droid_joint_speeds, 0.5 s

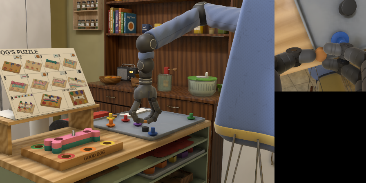R joints 104 34 -116 121 -70 0 -71, 628 -141 955, 0 -1 -100, -41 -91 1, 11, tips 0 -19 158, 15 14 160, -15 14 160. Torso joints 767. Base. Camera -245 1116 1338, 58 -80 -15, -81 -59 1

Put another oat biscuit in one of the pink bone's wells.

[-0.04, -0.40, 0.14, -0.20, -0.03, 0.10, 0.42, 1.00, 0.000, 0.000, 0.000, 0.000, 0.000, 0.000, 0.000, 0.000, 0.000, -0.002, 0.000, 0.000, 0.000]
